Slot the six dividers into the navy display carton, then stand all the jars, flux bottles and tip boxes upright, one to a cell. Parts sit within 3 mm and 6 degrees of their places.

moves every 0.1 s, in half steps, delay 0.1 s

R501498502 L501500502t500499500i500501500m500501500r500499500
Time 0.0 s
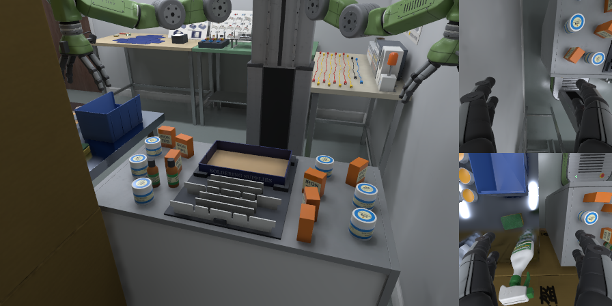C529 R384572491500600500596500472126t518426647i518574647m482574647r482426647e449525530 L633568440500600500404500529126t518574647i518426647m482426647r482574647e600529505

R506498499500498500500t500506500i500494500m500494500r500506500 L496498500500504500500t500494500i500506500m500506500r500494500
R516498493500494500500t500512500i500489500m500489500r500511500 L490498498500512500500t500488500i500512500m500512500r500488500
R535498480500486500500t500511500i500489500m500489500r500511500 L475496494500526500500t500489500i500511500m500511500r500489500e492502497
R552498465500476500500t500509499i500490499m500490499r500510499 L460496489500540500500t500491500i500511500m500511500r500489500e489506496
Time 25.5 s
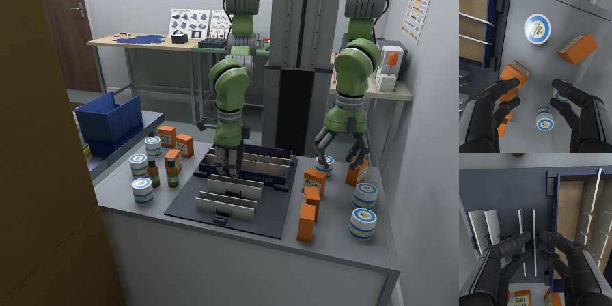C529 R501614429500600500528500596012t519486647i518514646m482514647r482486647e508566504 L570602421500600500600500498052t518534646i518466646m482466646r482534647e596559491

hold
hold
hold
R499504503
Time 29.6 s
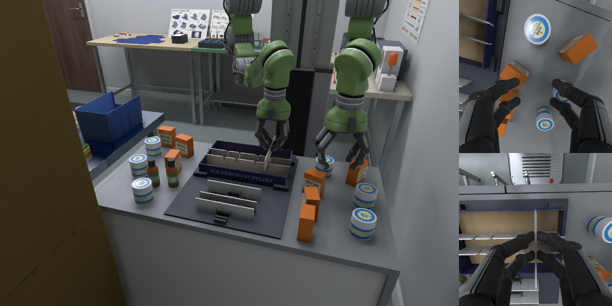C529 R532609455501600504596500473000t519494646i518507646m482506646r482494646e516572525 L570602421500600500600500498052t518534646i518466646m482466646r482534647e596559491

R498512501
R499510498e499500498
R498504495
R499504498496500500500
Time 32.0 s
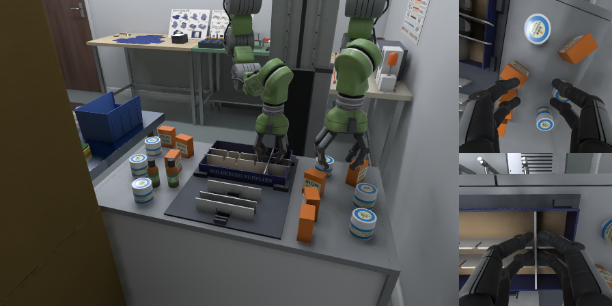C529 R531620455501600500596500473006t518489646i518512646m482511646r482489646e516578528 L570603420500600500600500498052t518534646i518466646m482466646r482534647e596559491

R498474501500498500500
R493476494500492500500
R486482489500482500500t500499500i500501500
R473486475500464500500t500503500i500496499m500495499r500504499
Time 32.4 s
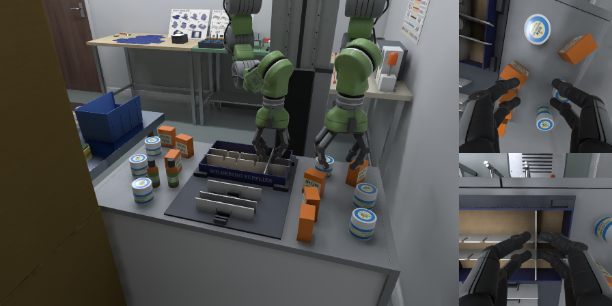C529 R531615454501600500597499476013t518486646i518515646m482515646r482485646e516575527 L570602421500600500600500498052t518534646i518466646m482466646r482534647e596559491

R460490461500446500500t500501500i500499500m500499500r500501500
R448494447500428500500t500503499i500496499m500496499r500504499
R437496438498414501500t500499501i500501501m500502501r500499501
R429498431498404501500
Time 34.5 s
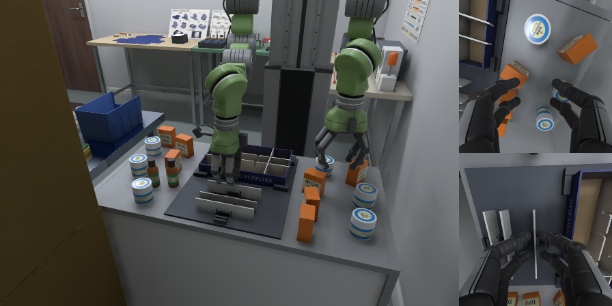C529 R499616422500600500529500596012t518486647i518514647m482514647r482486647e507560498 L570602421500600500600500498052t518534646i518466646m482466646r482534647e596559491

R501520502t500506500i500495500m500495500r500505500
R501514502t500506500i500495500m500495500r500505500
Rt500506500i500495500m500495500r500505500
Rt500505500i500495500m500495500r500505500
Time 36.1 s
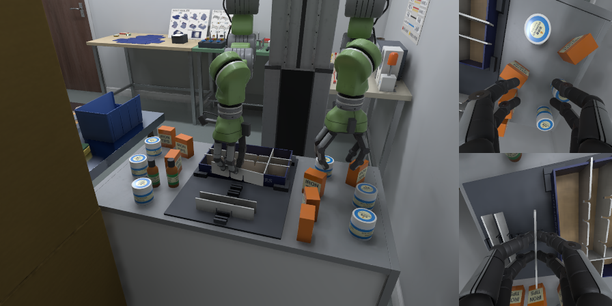C529 R502609426500600500547500588000t518494646i518507646m482507646r482494646e508560503 L570603420500600500600500498052t518534646i518466646m482466646r482534647e596559491

R542490564502578499500e513518549
R544496568504584498500e514520551
R546498569504586498500
R545500570504584500500e510516552
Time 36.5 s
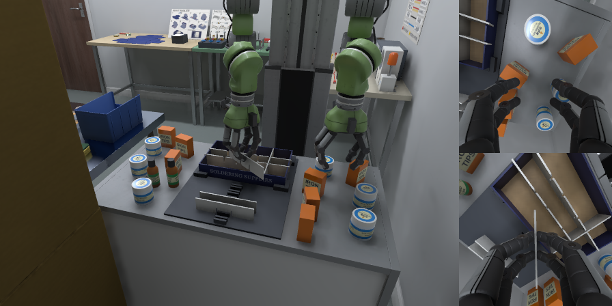C529 R510606439500600500585500553000t518494646i518507646m482507646r482494646e511563513 L570603421500600500600500498052t518534646i518466646m482466646r482534647e596559491

R544504568504582500500e510514551
R541504563504578500500e509512549
R535506552502564499500e505508540
R525504541502550499500e503504531
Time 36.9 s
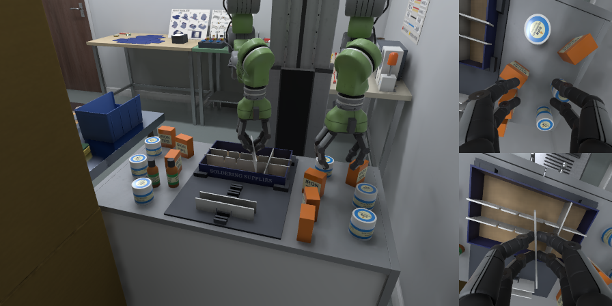C529 R518607452500600501600500498000t518494646i518507646m482507646r482494646e513567525 L570603421500600500600500498052t518534646i518466646m482466646r482534647e596559491

R517504528503532501500e502504519
R509504516503518501500e501504508
R505506506e501502502
R502506504
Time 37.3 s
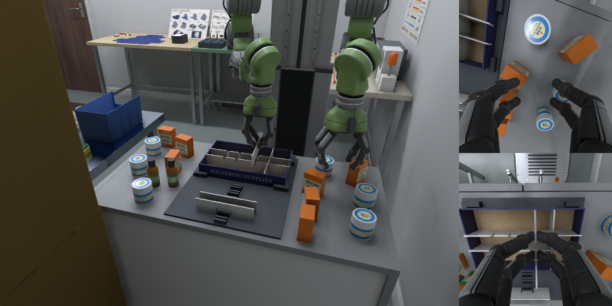C529 R522608458500600502596500473000t518494646i518507646m482507646r482494646e514568530 L570602421500600500600500498052t518534646i518466646m482466646r482534647e596559491

hold
hold
hold
R497502499503500497500
R497504497505500496500
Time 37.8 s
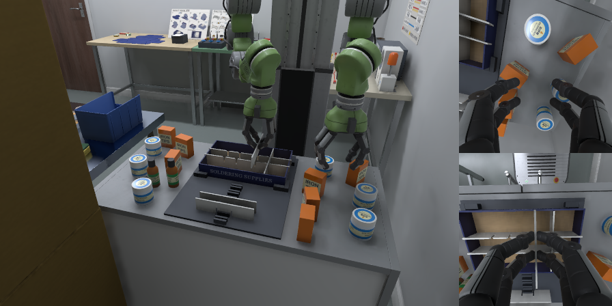C529 R522608458500600502596500472000t518494646i518507646m482507646r482494646e514568530 L570602421500600500600500498052t518534646i518466646m482466646r482534647e596559491

R497508497505500498500
R498512501
R499510498e498500496
R498506496e499494498 Le500500500
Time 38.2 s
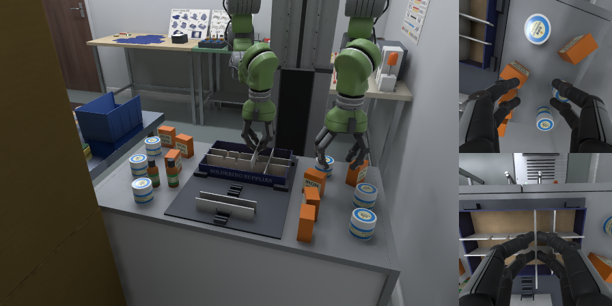C529 R522610457502600506596499472000t518494646i518507646m482507646r482494646e514568528 L570603420500600500600500498052t518534646i518466646m482466646r482534647e596559491

R499504498496500500500
R501512502492500501500
R501520506490500502500
R501526506492500501500
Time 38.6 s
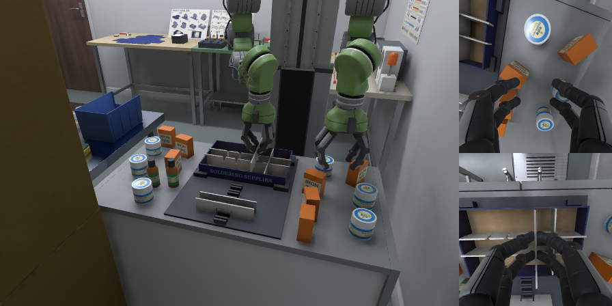C529 R522612457502600503596499472000t518494646i518507646m482507646r482494646e513568529 L570603421500600500600500498052t518534646i518466646m482466646r482534647e596559491

R501532506
R502532504
R501526502
R501516502
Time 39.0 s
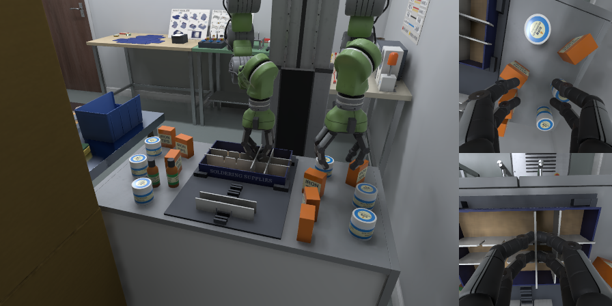C529 R522618457501600500596499472000t518494646i518507646m482507646r482494646e513573532 L570603421500600500600500498052t518534646i518466646m482466646r482534647e596559491

R501506502
hold
hold
hold
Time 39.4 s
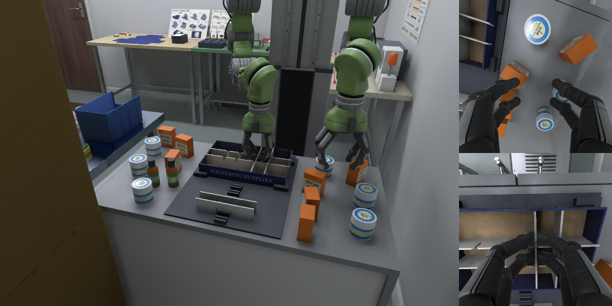C529 R522620457501600500596499472000t518494646i518507646m482507646r482494646e513574532 L570602421500600500600500498052t518534646i518466646m482466646r482534647e596559491

Rt500510496i500485493m500486494r500514494
Rt500500501i500499500m500499500r500501500
Rt500499500i500501500m500501500r500499500
R499502503t500499499i500501499m500501499r500499499
Rt500498499i500501499m500501499r500499499
R501500502t500498500i500502500m500502500r500498500
R501490502t500494500i500506500m500506500r500494500
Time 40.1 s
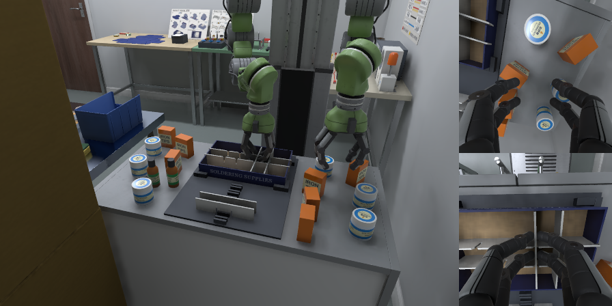C529 R522620457501600500596499472003t518491646i518509646m482509646r482491646e513574532 L570603420500600500600500498052t518534646i518466646m482466646r482534647e596559491

R501480502i500505501m500506501r500494501
R501474502m500504501
R499474503
R496476495500494500500
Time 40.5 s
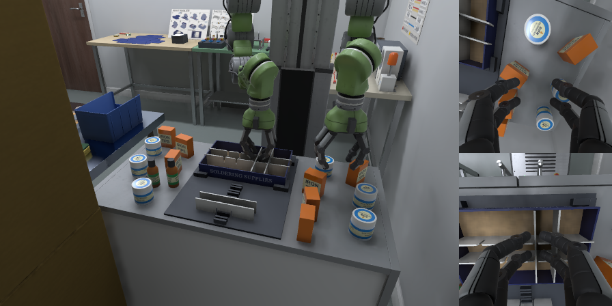C529 R522616457501600500596499472013t518486646i518514647m482515646r482486646e513573532 L570602421500600500600500498052t518534646i518466646m482466646r482534647e596559491

R491482484500486500500i500499500r500501500
R482488469501470502500t500503499i500494498m500494498r500506498
R472490453501456502500t500500501i500499500m500499500r500501500
R465494437498440501500i500501500
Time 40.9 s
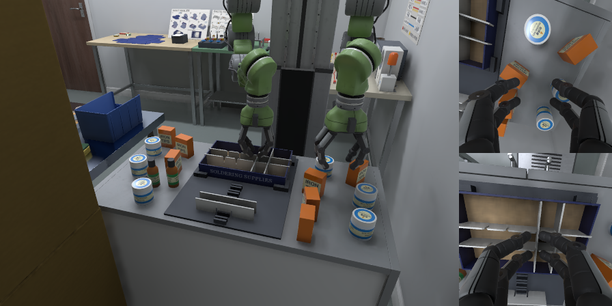C529 R519613453501600501599499487009t518487646i518512646m482512646r482488646e513570528 L570602421500600500600500498052t518534646i518466646m482466646r482534647e596559491

R457496425497430499500t500499501
R451498417498422501500
R450498413498418501500
R449500411496416502500r500499500
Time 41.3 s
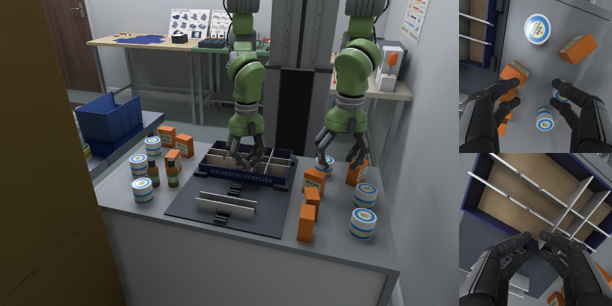C529 R510613437501600501593499536012t518486647i518514646m482514647r482487646e512565514 L570602421500600500600500498052t518534646i518466646m482466646r482534647e596559491

R449500411496416500500
R450500413496418500500
R454500418496422502500
R462500431496436502500
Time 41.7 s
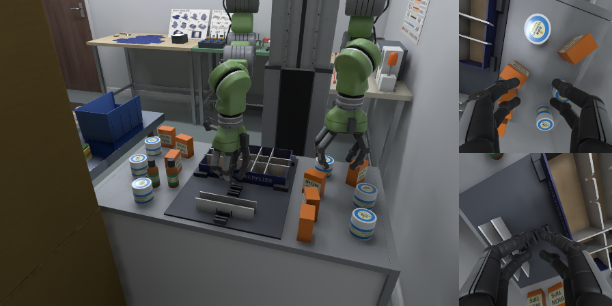C529 R500614419501600501558499581012t518486647i518514646m482514647r482486646e507557497 L570602420500600500600500498052t518534646i518466646m482466646r482534647e596559491

R471500450496452502500
R482500469496468500500
R491500484496482500500
R496504495498492501500
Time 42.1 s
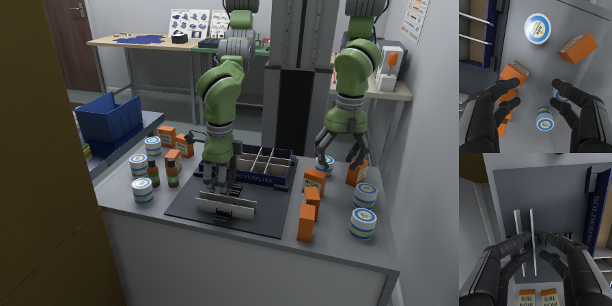C529 R495614409500600501530499595012t518486647i518514646m482514647r482486646e504550486 L570603420500600500600500498052t518534646i518466646m482466646r482534647e596559491

R498504501
R501504502
hold
hold
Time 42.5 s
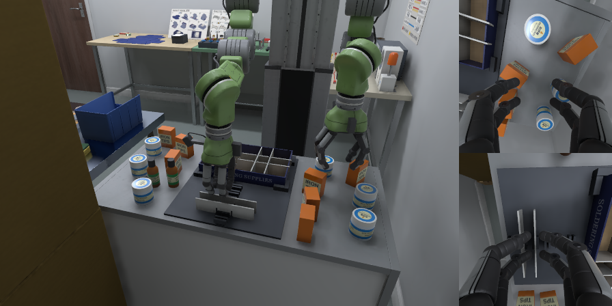C529 R495615408500600500528500596012t518486647i518514646m482514647r482486646e504550485 L570602421500600500600500498052t518534646i518466646m482466646r482534647e596559491

hold
R499504503
R501512502
R501520502
R501524502t500504500i500498500m500497500r500502500
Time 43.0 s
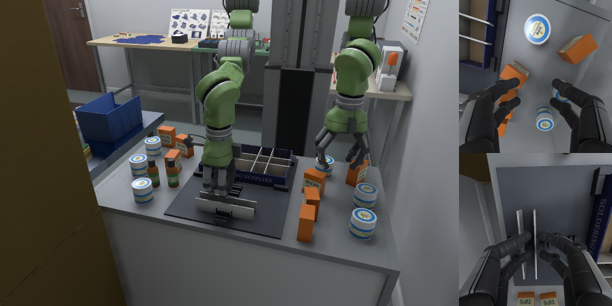C529 R495616408500600500528500596012t518486647i518514646m482514647r482486646e504551485 L570602421500600500600500498052t518534646i518466646m482466646r482534647e596559491

R499520503t500506500i500495500m500495500r500505500
R499512503t500506500m500495500
Rt500506500i500495500m500495500r500505500
Rt500505500i500495500m500495500r500505500
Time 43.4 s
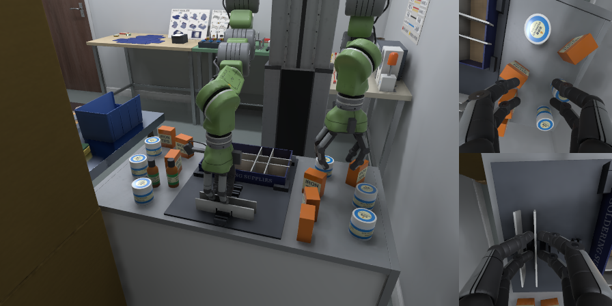C529 R495620408500600500528500596003t518491647i518510646m482510647r482489647e504553485 L570603420500600500600500498052t518534646i518466646m482466646r482534647e596559491

Rt500500499i500501500m500498500r500505500
Rt500505497i500494497m500494497r500505497
R501490502t500513493i500482491m500483491r500516491
R501480502t500520490i500473485m500473484r500525485
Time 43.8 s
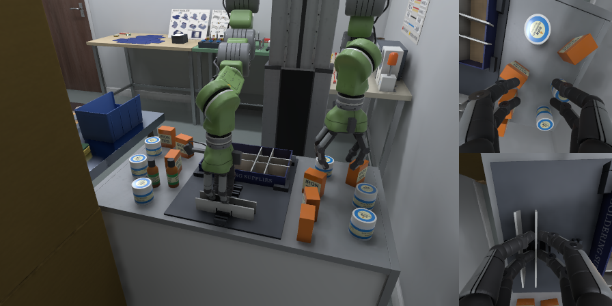C529 R495620408500600500528500596000t518493647i518509647m482508647r482492647e504553485 L570602421500600500600500498052t518534646i518466646m482466646r482534647e596559491

R501472502t500520489i500471483m500472483r500527484
R500470504498502501500
R501468513500508500500
R505470522500516500500
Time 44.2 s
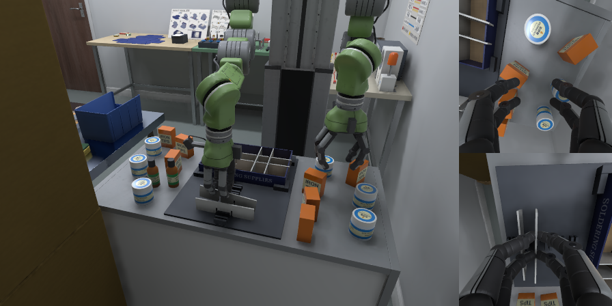C529 R495616408500600499529501596000t519495646i518508646m482507646r482494646e504551486 L570602420500600500600500498052t518534646i518466646m482466646r482534647e596559491

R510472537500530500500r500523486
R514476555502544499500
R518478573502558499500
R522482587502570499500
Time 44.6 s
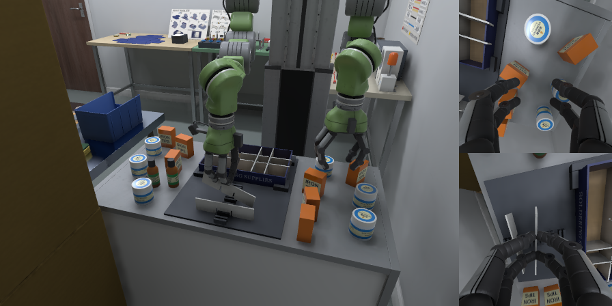C529 R496610415500600499547501588000t519495646i518508646m482504645r482495645e505553492 L570603420500600500600500498052t518534646i518466646m482466646r482534647e596559491

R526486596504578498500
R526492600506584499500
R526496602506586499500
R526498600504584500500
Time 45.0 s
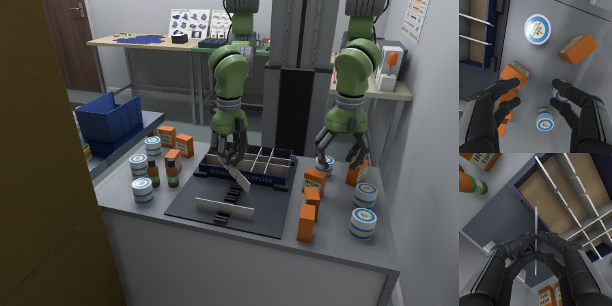C529 R501607433500600499585500552000t519495646i518508646m482505645r482495645e508560509 L570602421500600500600500498052t518534646i518466646m482466646r482534647e596559491

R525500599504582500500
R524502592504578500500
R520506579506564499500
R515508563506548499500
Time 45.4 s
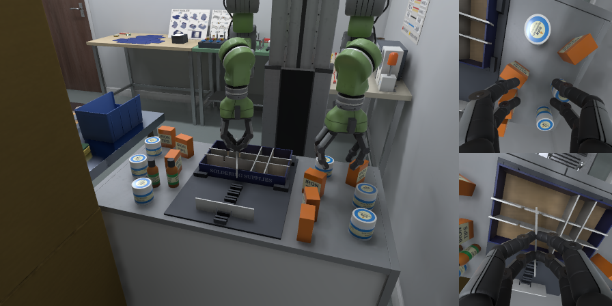C529 R506606453500600499600500498000t519495646i518508646m482505645r482495645e510566527 L570602421500600500600500498052t518534646i518466646m482466646r482534647e596559491

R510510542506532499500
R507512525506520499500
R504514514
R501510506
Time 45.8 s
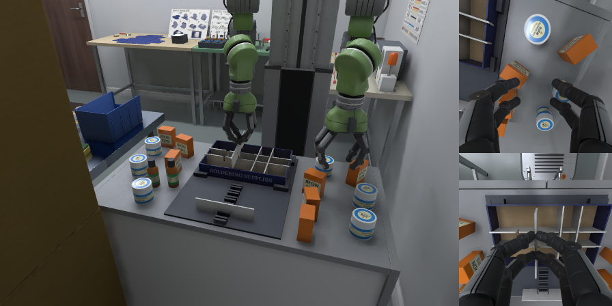C529 R508607461500600500596500472000t519494646i518507646m482505645r482495644e511568535 L570602421500600500600500498052t518534646i518466646m482466646r482534647e596559491

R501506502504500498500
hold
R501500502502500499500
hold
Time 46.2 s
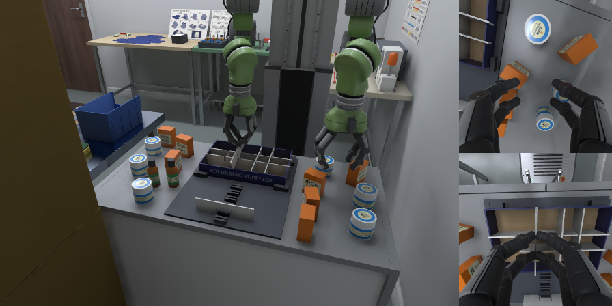C529 R508609462501600502596500472000t519495646i518507646m482505645r482495644e511569534 L570602421500600500600500498052t518534646i518466646m482466646r482534647e596559491

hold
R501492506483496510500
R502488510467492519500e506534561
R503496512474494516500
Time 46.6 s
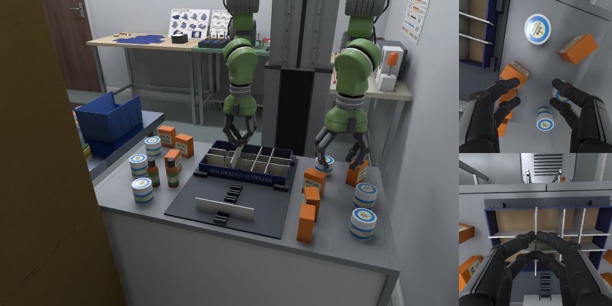C529 R508608462499600499596501472000t519495646i518507646m482505645r482495644e511570536 L570603420500600500600500498052t518534646i518466646m482466646r482534647e596559491

R502506505
R500508496
R499508492500500500500
R498506495496500502500
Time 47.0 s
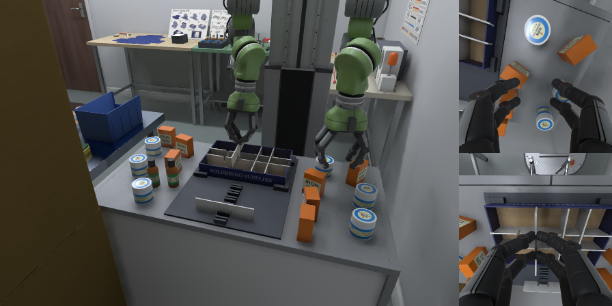C529 R508608463492599487597505475000t519495646i518507646m482505645r482495644e512574542 L570602421500600500600500498052t518534646i518466646m482466646r482534647e596559491

R500510504492500501500
R502520510490500502500
R502528510
R502532505496500502500
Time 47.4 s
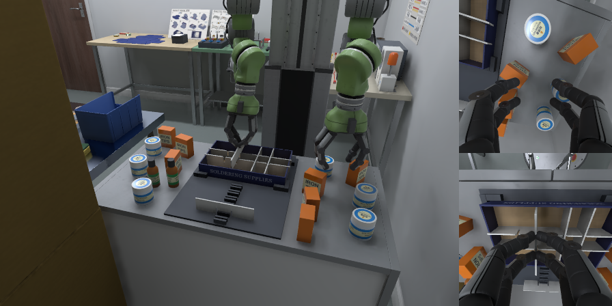C529 R508611462491598483597505474000t519495646i518507646m482505645r482495644e512576545 L570602420500600500600500498052t518534646i518466646m482466646r482534647e596559491

R501532502
R501526502
R501518502
hold
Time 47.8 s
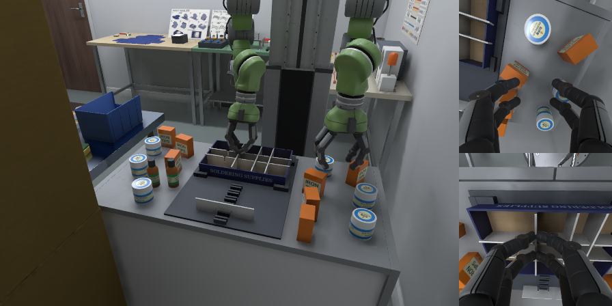C529 R508617463490598482597505474000t519495646i518507646m482505645r482495644e512580547 L570603420500600500600500498052t518534646i518466646m482466646r482534647e596559491

hold
R499502503
hold
Rt500515492i500479488m500480489r500519490 L503500501
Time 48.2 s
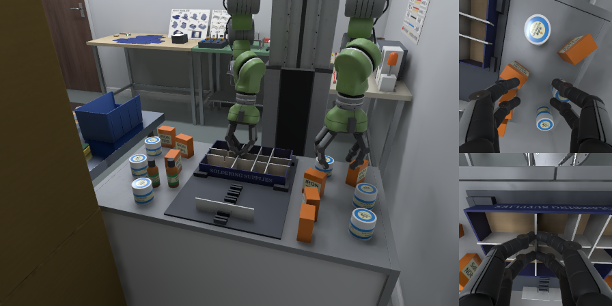C529 R508618463490598482597505474000t519495646i518507646m482505645r482495644e512580547 L570602421500600500600500498052t518534646i518466646m482466646r482534647e596559491

Rt500505498i500492497m500493497r500507497 L512506497
R501500502t500499500i500501500m500501500r500499500 L522512490
Rt500499500i500501500m500501500 L545518478499502498500
Rt500499500i500501500m500502500r500498500 L562520468
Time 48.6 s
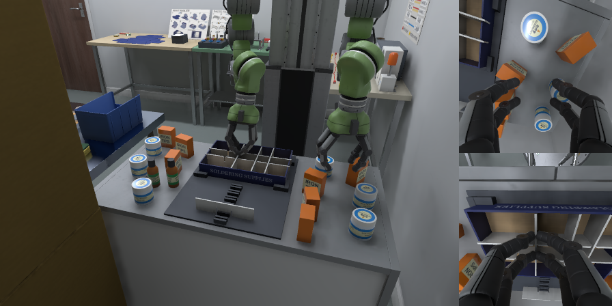C529 R508618463490598482597505474000t519493647i518508646m482505645r482495645e512580547 L572604420500600500600500498052t518534646i518466646m482466646r482534647e596560490

Rt500498500i500502500m500502500r500498500 L569522464
R501498502t500493500i500505500m500505500r500494500 L565520469500500500500
R501486502t500493500i500506500m500506501r500494501 L547518479
R500476500500498500500i500504500 L527516488
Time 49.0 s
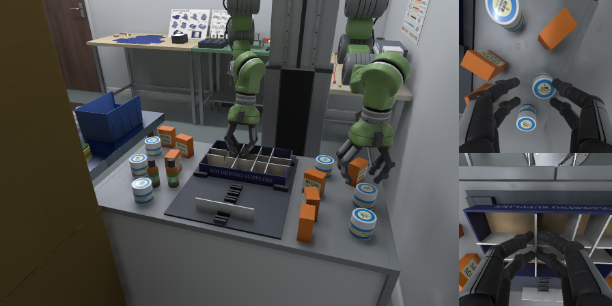C529 R508618462490598482597505474006t519490647i518511646m482509645r482491645e512580548 L585608413500600500600500497052t518534646i518466646m482466646r482534647e600561487

R497474493501492502500m500503501r500497501 L511512495
R492482477503482503500t500501500i500499500r500499501 L503506501
R487488451508464503500
R480492428511448504500
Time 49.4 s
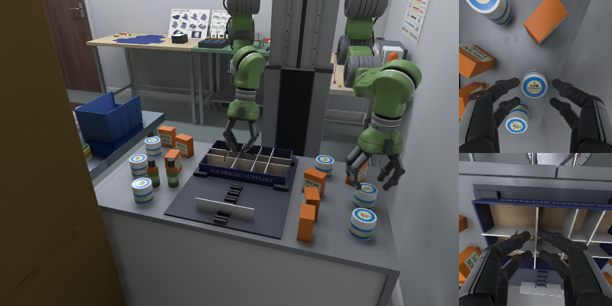C529 R508614460490598482598506480014t519485647i518515646m482514646r482486646e512578544 L589611411500600500600500497052t518534646i518466646m482466646r482534647e601563485

R474494400513430505500 L500500500
R469496382514416507500
R466496371514408507500
R465498369513404505500
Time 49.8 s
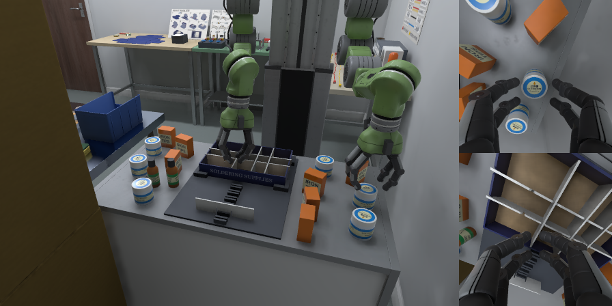C529 R503613441494599489596509527012t519486647i518514646m482514646r482486647e510572523 L589611411501600500600499497052t518534646i518466646m482466646r482534647e601563486

R466498375512408501500
R469498382510414498500
R474500398505426498500
R477498416504436498500
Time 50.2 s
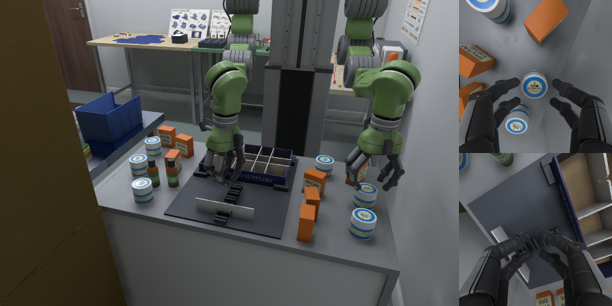C529 R496614416498600497561503579012t519486647i518514646m482514646r482486647e506559494 L589611411501600500600499497052t518534646i518466646m482466646r482534647e601563486

R484500441502454499500
R491498465499472498500
R495502485497486499500
R498504496
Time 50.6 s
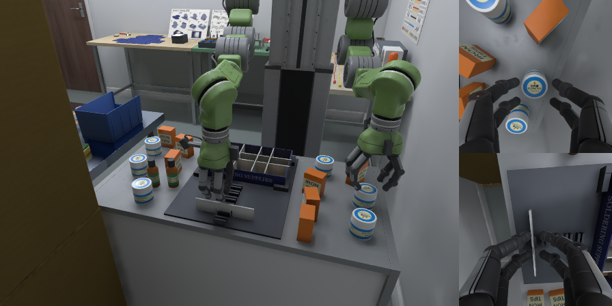C529 R493614402500600501530499595012t519486647i518514646m482514646r482486647e503547479 L589611411501600500600499497052t518534646i518466646m482466646r482534647e601563486

hold
hold
R501500502
hold
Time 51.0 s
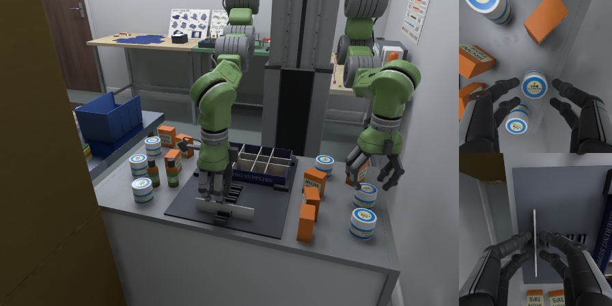C529 R493614402500600500528500596012t519486647i518514646m482514646r482486647e503547478 L589611411501600500600499497052t518534646i518466646m482466646r482534647e601563486

hold
R500502504
R500508504
R499518503
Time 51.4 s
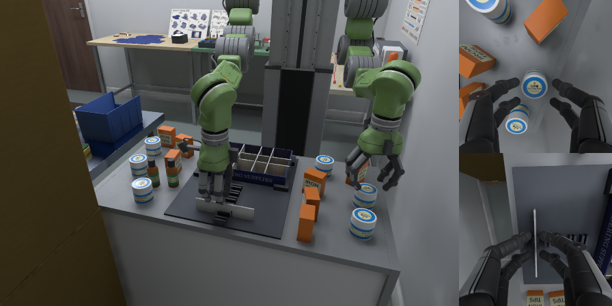C529 R493615402500600500528500596012t519486647i518514646m482514646r482486647e503548479 L589611411501600500600499497052t518534646i518466646m482466646r482534647e601563486

R499524503t500501500
R499522503t500506500i500495500m500495500r500505500
R499516503
Rt500506500i500495500m500495500r500505500
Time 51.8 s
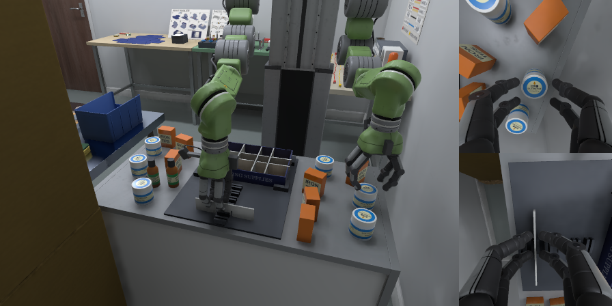C529 R493620401500600500528500596006t519490647i518512647m482512647r482488647e502549478 L589611411501600500600499497052t518534646i518466646m482466646r482534647e601563486

Rt500505500i500495500m500495500r500505500
Rt500501500i500498500m500495500r500505500
Rt500505497i500494497m500494497r500506497
R500494504t500513493i500483491m500484491r500516491
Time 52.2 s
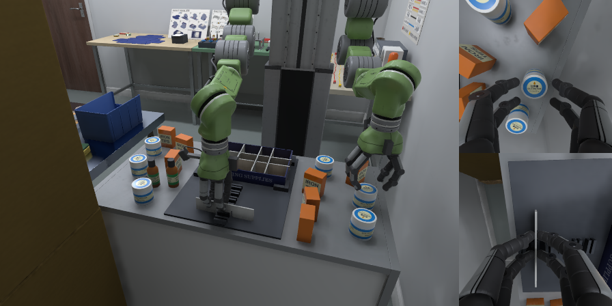C529 R493620401500600500528500596001t519493648i518509647m482508647r482492647e502550478 L589611411500600500600500497052t518534646i518466646m482466646r482534647e601563486

R499484503t500520489i500474484m500475484r500526484
R501474502t500520488i500472483m500473483r500527483
R502468504t500519489m500474484
R500468511500504500500m500474485r500526484
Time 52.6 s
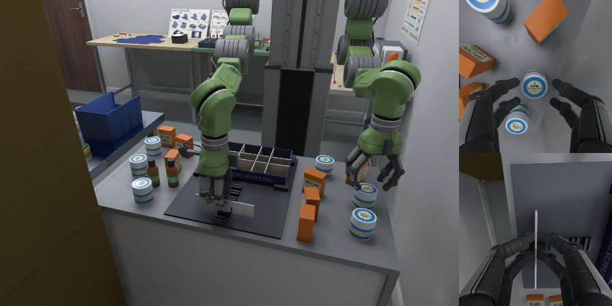C529 R493617401500600500528500596000t519495646i518508646m482507645r482494646e502549478 L589611411501600500600499497052t518534646i518466646m482466646r482534647e601563486

R502472519500512500500
R503476536500524500500e504506529 Le498502496
R506478557502538499500
R508480580502554499500
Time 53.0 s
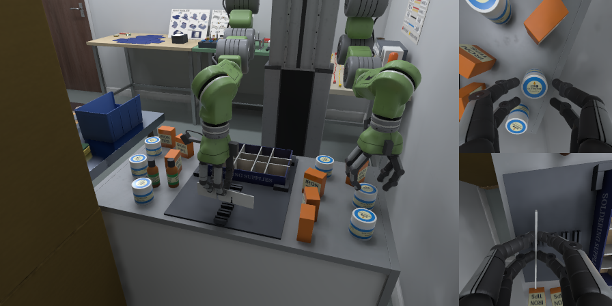C529 R493612406500600499539501592000t519495646i518508646m482507646r482494646e503549482 L589611411500600500600500497052t518534646i518466646m482466646r482534647e601563486

R510484599502568499500
R511486611504576500500
R511490616504582500500
R512494620504584500500
